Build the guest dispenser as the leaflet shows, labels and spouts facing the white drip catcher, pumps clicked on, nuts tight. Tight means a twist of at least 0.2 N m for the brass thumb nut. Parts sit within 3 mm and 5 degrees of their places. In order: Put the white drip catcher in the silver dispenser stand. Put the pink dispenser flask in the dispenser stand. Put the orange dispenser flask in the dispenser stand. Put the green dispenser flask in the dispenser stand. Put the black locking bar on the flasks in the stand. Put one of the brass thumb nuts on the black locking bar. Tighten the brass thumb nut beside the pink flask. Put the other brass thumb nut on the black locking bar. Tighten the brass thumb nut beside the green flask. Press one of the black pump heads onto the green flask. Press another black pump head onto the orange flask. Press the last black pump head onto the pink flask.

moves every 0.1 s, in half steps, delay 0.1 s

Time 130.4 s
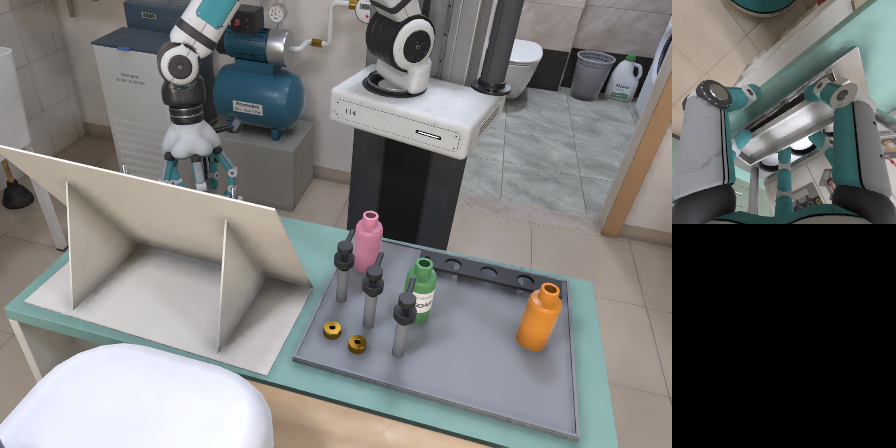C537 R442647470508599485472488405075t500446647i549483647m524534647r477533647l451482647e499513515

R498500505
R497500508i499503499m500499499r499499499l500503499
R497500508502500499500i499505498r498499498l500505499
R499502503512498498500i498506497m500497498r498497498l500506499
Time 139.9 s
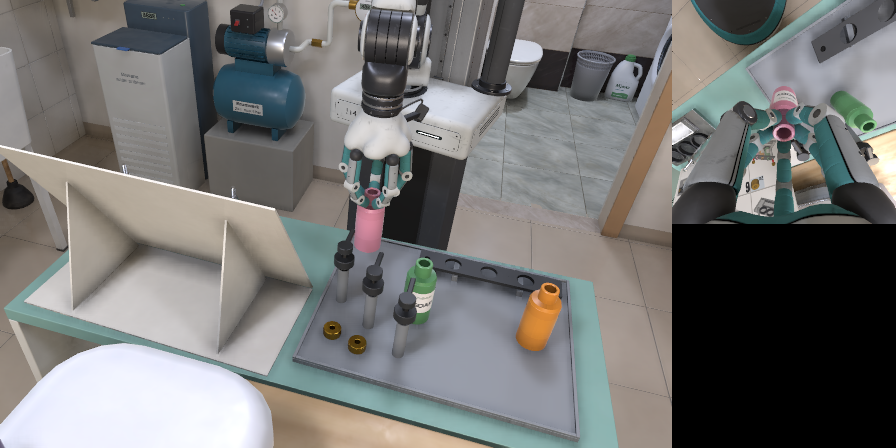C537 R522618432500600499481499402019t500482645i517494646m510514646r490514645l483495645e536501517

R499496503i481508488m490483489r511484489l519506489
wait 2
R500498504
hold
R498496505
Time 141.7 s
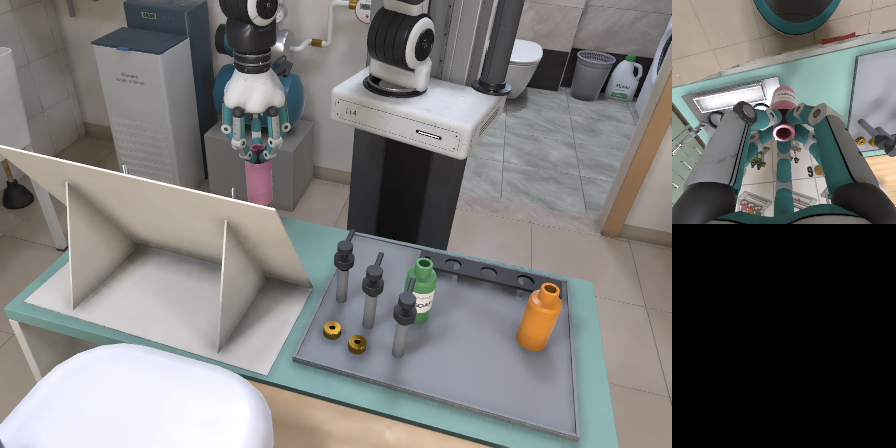C537 R469615458501600500517500402019t500482645i517494646m510514646r490514646l483494645e527501524

R364512511501472502500
R365514504501474502500t500513493i480508487m489482488r511483488l520506488
R372518496502478504500
R387522491500484504500
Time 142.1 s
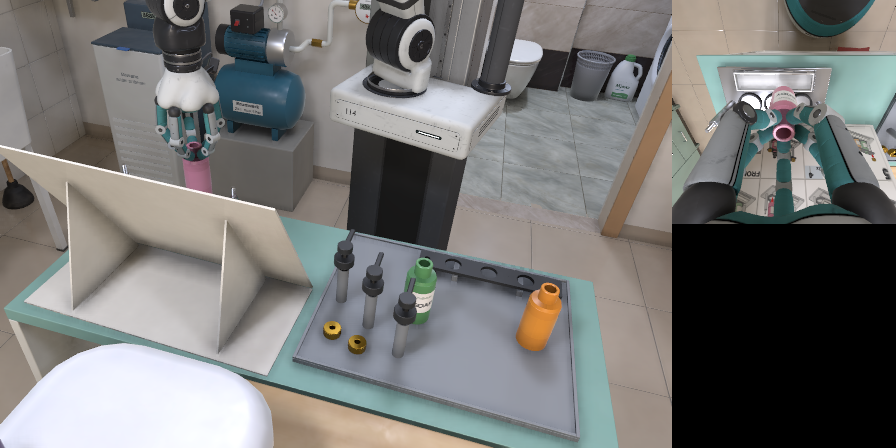C537 R441617461501600500537500407019t500482645i517494646m510514646r490514646l483494645e511507516

R422526488499492503500
R455524492
R482516496
hold
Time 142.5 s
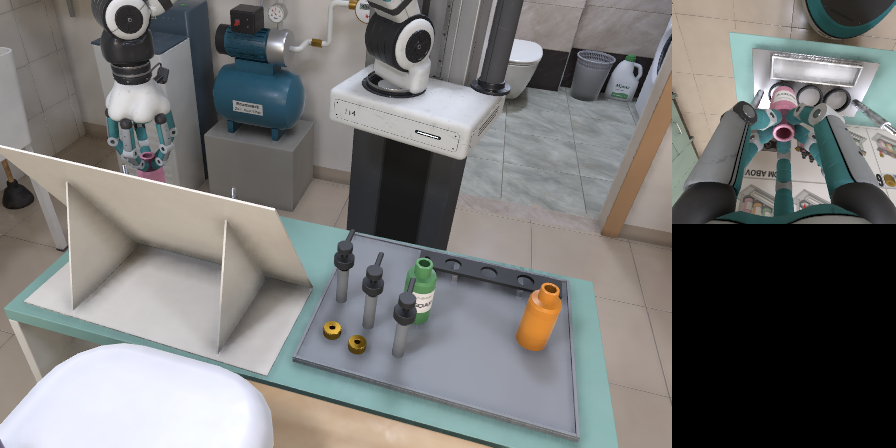C537 R423622459500600501543501410019t500482645i517494646m510514646r489514646l483494645e499514510

hold
hold
hold
hold
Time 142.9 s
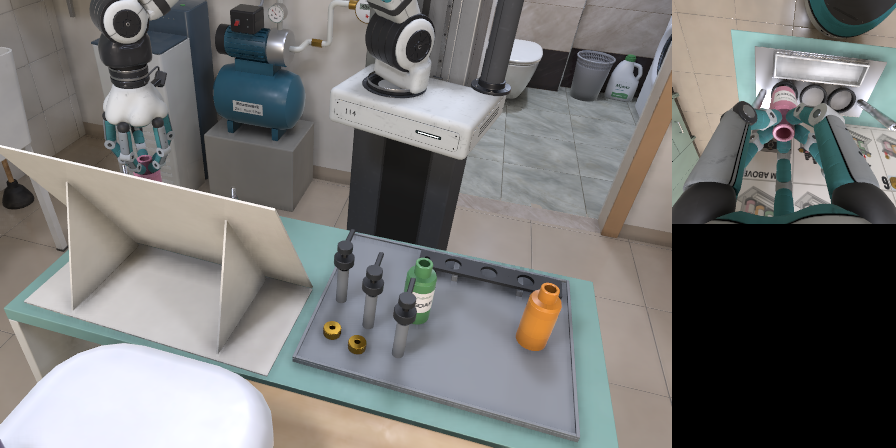C537 R422623459499600500543501410019t500482645i517494646m510514646r489514646l483494645e498515510

hold
R502498499m490482488l519507488
hold
R503498501
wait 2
R501504502500496500500
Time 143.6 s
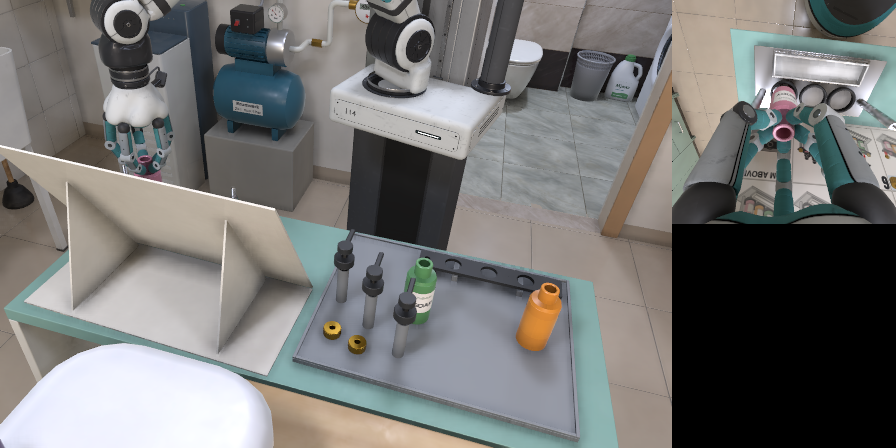C537 R422623458499600501543501410019t500482645i517494646m510514646r489514646l483494645e498515510

R501512502497494499500
R501522502497496499500
R501526502
R501518502
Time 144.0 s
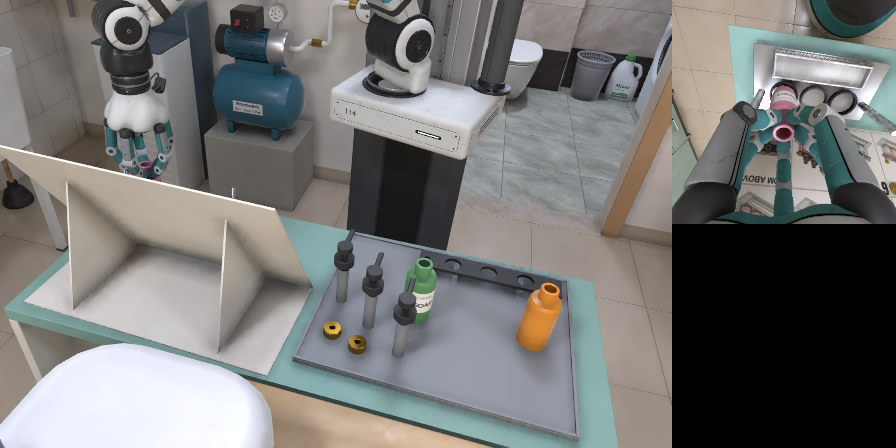C537 R422627458500600499546500411019t500482645i517494646m510514646r489514646l483494645e497515509

R501508502
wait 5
Rt500507497i490504495m495490495r506492495l510503495
R501496502t500501500i499500500m500499500r500499500l501500500
Rt500499500i501500500m500501500r499500500l499500500
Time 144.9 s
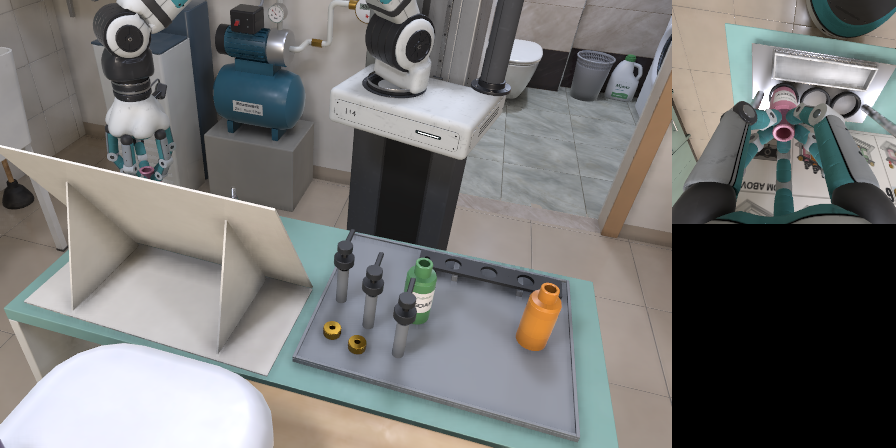C537 R422629458500600499546500411020t500482645i517494646m510514646r489514646l482494645e496516509

Rr500500499
Rt500499499i500500499m500500499r500500499l500500499
Ri501500499m501500499r500501499l499500499
Rt500495500i505499500m503504500r497504500l496499500
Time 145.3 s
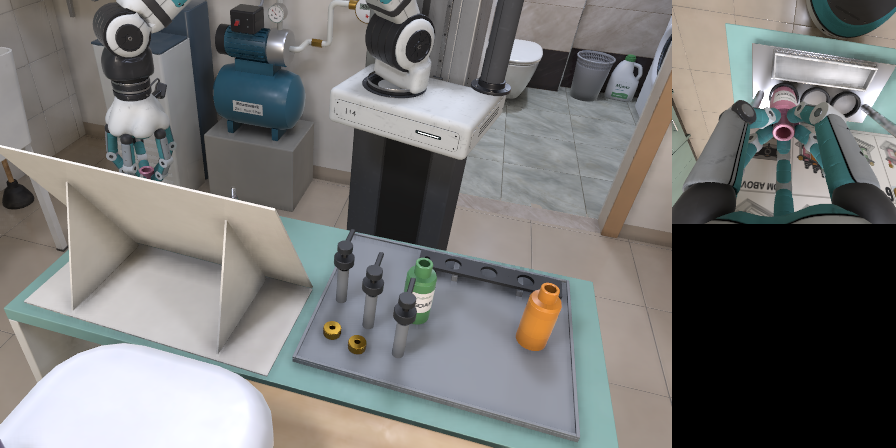C537 R422629458499600499546500411024t500480646i519494646m511516646r488515646l481494646e496516509

R503494501t500491500i510497500m507509500r493509500l490497500
R503476501t500488501i512496501m508511501r492511501l488496501
R510458497499500503500t500487501i512496501m508511501r492511501l488496501
R541450488492500511500t500488501i511496501m508510501r493510501l488496501
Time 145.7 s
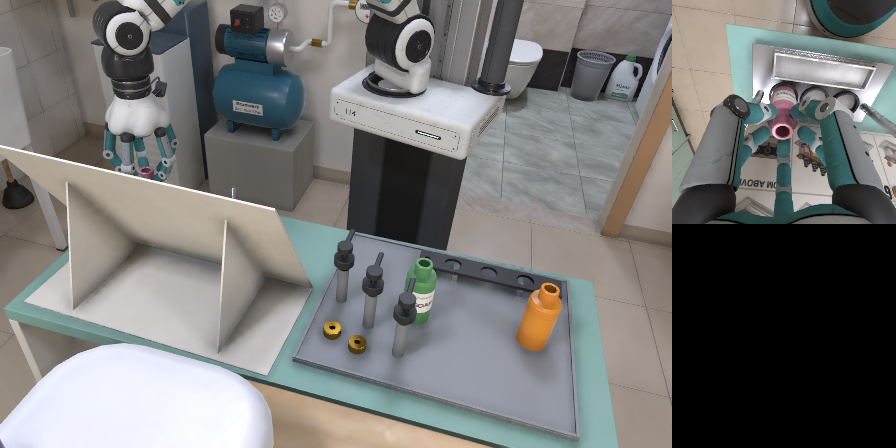C537 R422627458499600499546500411042t500471646i527491646m516523646r483523646l473491646e497516509

R577452474483500520500t500488500i511496500m507509500r493510500l489496500
R602460466473500530500t500489500i511496500m507509500r493510500l489496500
R610474464466500534500t500491500i510497500m506509500r494509500l490497500
R613484462462500531500i507498500
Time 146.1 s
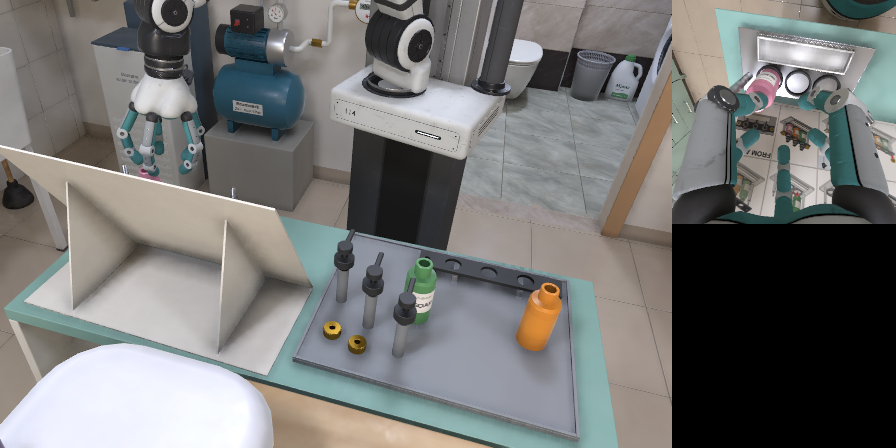C537 R436617453486598488546496411071t500455646i541486647m525535647r474535647l459487646e513506517

R617488460461498525500
R621490456468498512500m501501500
R625492454478498500500
R626494451486496489500
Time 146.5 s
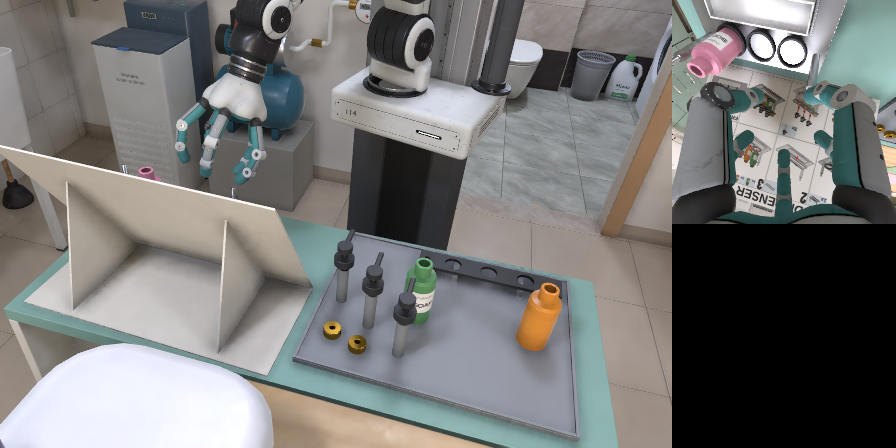C537 R460614443469588463548481414084t500450646i547485647m529540647r471540647l453485646e532500530

R627494450490494485500
R626496448493496481500
R628496447496496479500
R628498447497496481500
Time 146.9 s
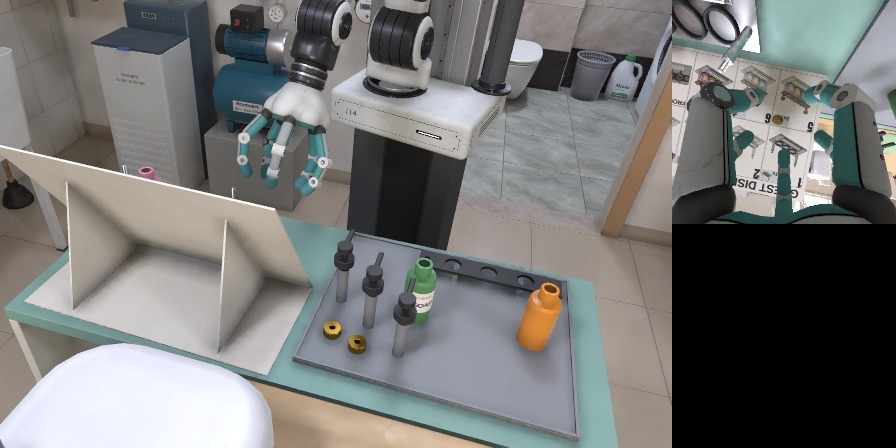C537 R487613433477586455548470418084t500450646i547484647m529540647r471541647l452485646e538499535

R628498447497494481500
R627500450499494480500
R626500448502496481500
R628500447502496481500
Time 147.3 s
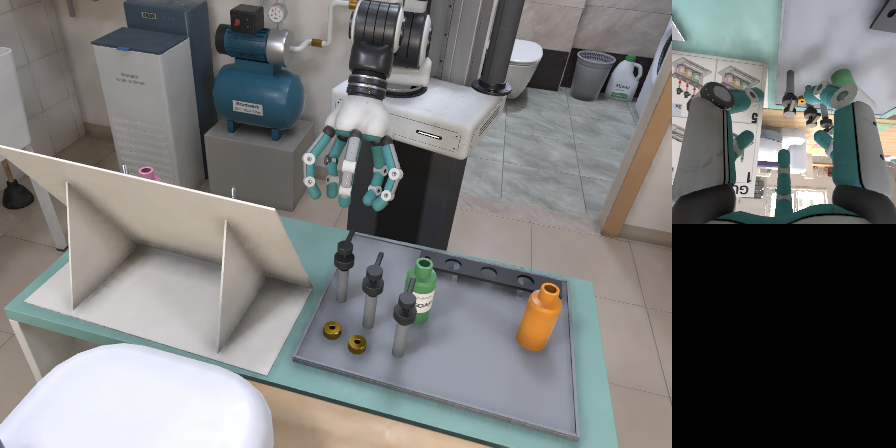C537 R515613422489588453546463419084t500450646i547484647m529540647r471541647l452485646e539499533

R628500447502496481500
R628502447502496483500
R628502447503496485500
R628502447506496486500
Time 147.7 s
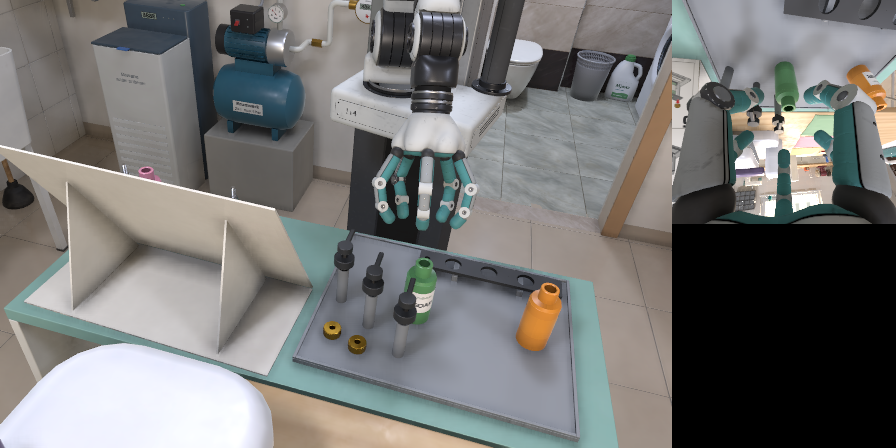C537 R543614411500589454543459420084t500450646i547484647m529540647r471541647l452485646e540500524

R626504448507498487500
R621504451505498488500
R609504455503498489500
R584502466503498492500
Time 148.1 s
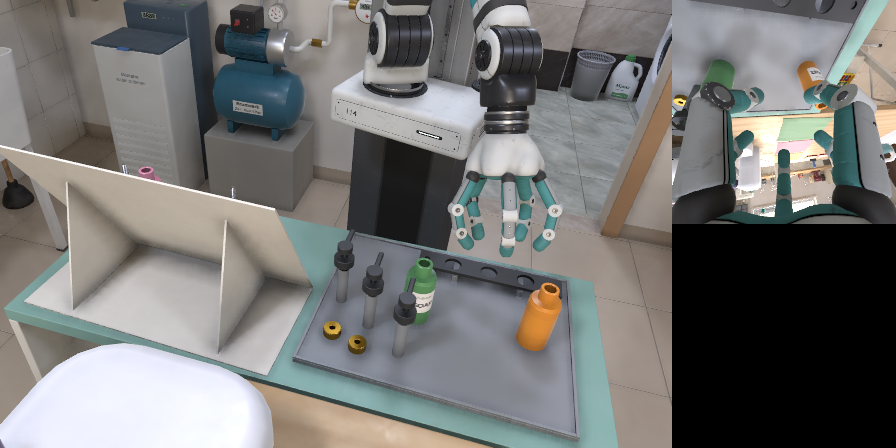C537 R570615401508590458541459419084t500450646i547484647m529540647r471541647l452485646e546503511

R556500478
R527498491
hold
hold
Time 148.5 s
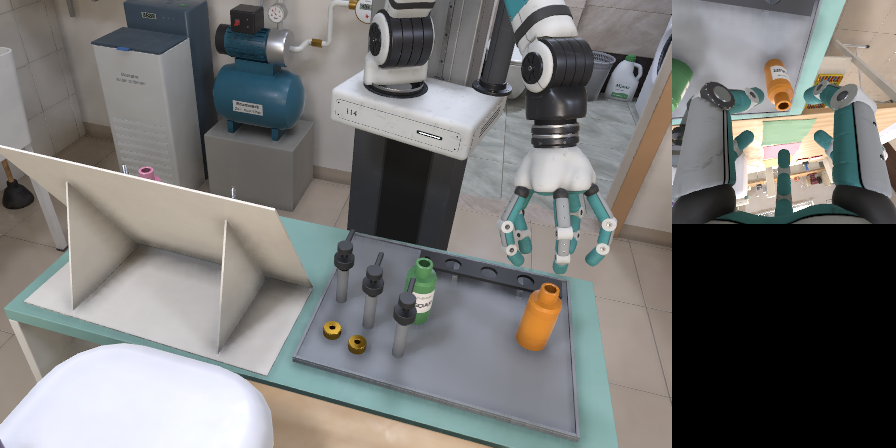C537 R583615395511591459540459418084t500450646i547484647m529540647r471541647l452485646e550506505

hold
hold
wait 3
R496498502
hold
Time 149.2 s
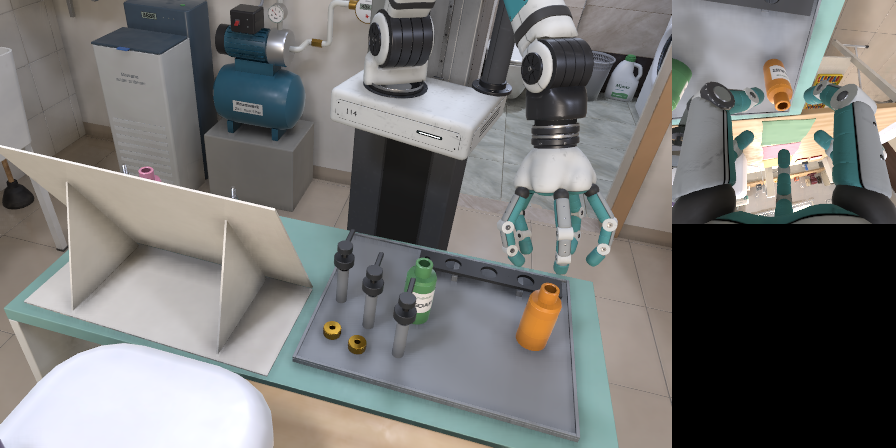C537 R583615395512591459540458418084t500450646i547484647m529540647r471541647l452485646e550506505

hold
hold
R502504495513498503500t500503500i497501500m498497500r502497500l503501500
R505512484527496509500t500507500i493502500m496494500r504494500l507502500
R506524477543494514500t500510500i490503500m494492500r506492500l509503500
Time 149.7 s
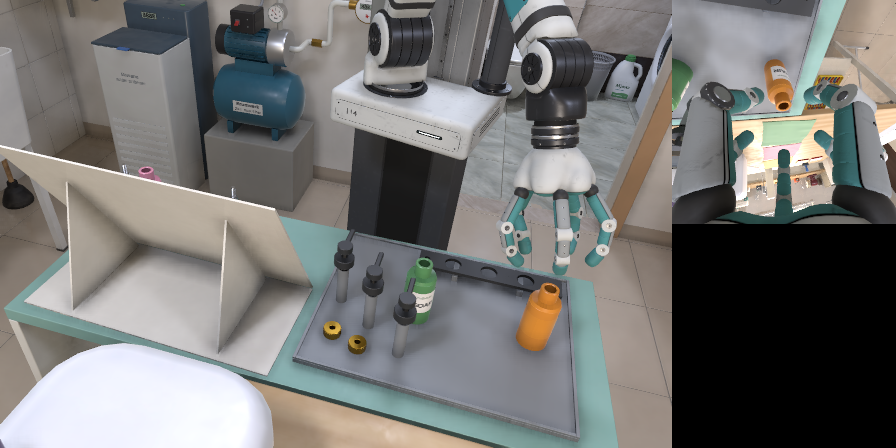C537 R583616395511592462541461417083t500451647i547485647m529540647r471540647l453485646e550507503

R507532478550494515500t500511500i489504500m493491500r507491500l511503500
R503536485542496512500t500511500i489504500m493490500r507491500l511503500
R502538495529496508500t500511500i489504500m493490500r507491500l511504500
R499534503515498503500t500511500i489504500m493490500r507490500l511504500
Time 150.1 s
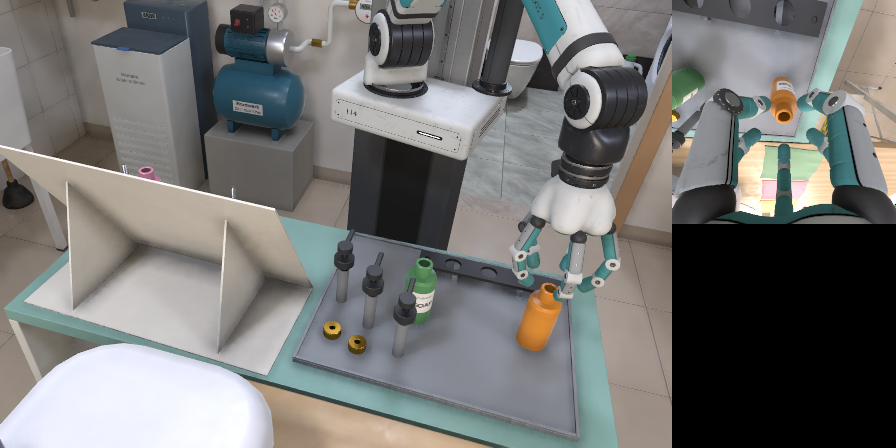C537 R584623391502600493546493412058t500464647i535489647m521530647r478530647l464488647e556519485

R497528504t500511500i489504500m493490500r507490500l511504500
R499518503t500511500i489503500r507490500l511504500
R499508503t500505500i494502500r503495500l505501500
Rt500504500i495501500m497496500r503496500l505501500
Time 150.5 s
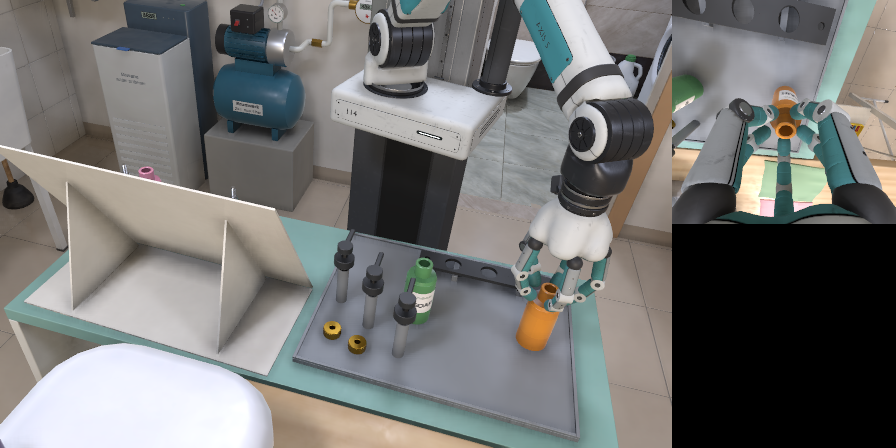C537 R584629391501600500547500412030t500478647i522493647m514519647r486519647l477493647e557523480

R499498503t500505497i492503496m494492496r505493496l507502496
Rt500509495i487504492m491488492r508489492l513504493
Rt500506497i491503495m494492495r506493495l508503496
Ri493503496m495493496l506502497
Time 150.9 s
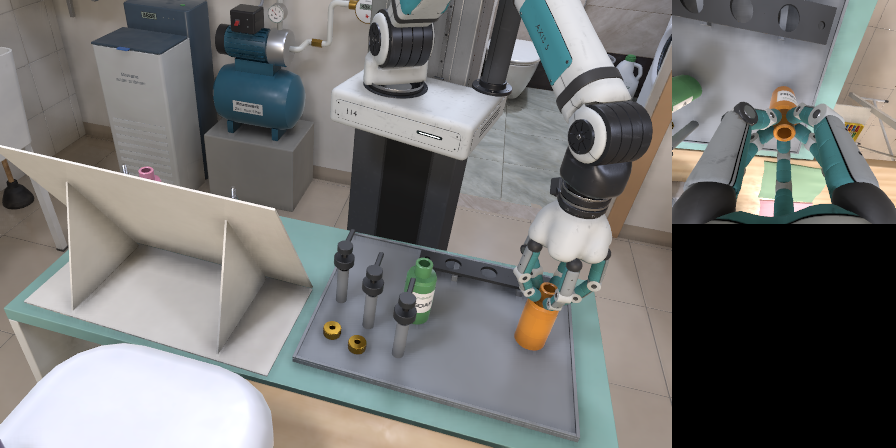C537 R584630391501600500547500412021t500482646i517494646m511515646r489515646l483494645e557523480

Rt500507497i490503495m494491495r507492495l508503496
R499490503
R499482503
R499466503i491503495m494492495r507493495
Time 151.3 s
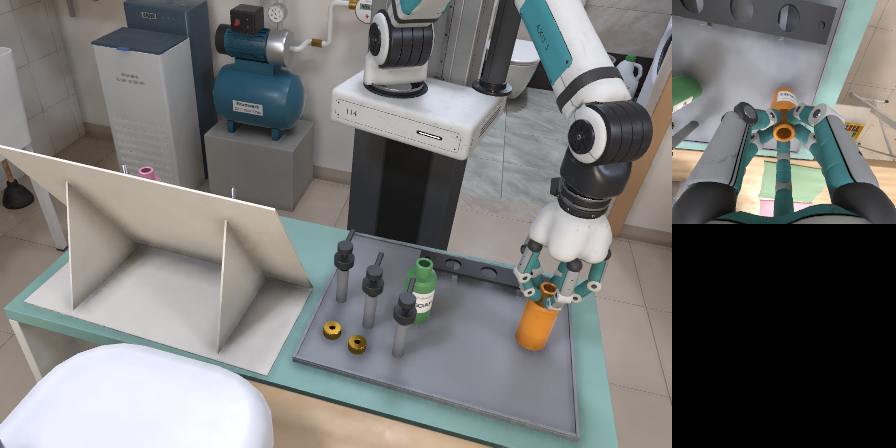C537 R584629391501600500547500412021t500482646i517494646m511515646r489515646l483494645e557523480

R499454503
R499450503t500506497i491503496r506493496l507502496
R499458503i492503496
R499476503
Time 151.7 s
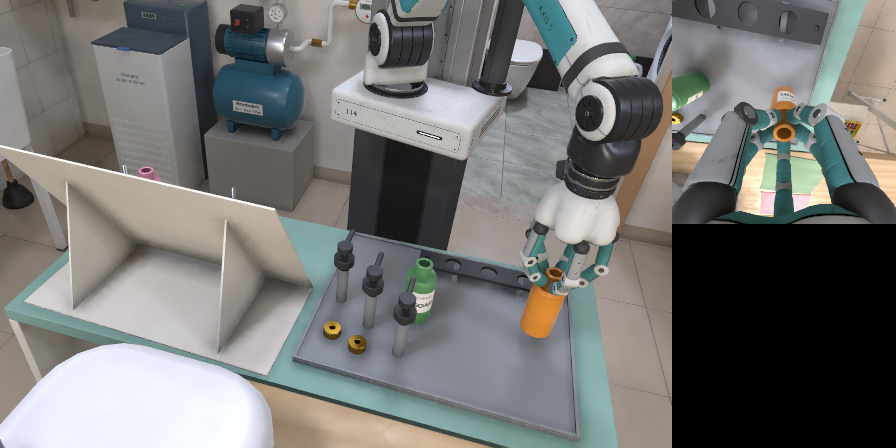C537 R584621391501600500547500412021t500482646i517494646m511515646r489515646l483494645e556521482

Rr506494496l507502497
hold
hold
hold
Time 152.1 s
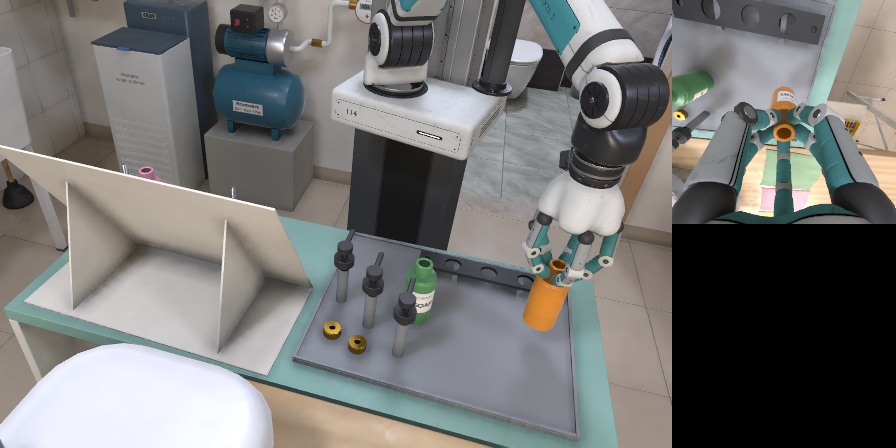C537 R584618391501600500547500412021t500482646i518494646m511515646r489515646l483494646e556520483

R487472505i492502496m495493496
R470446507
R436430511498498501500
R400432515l506502497
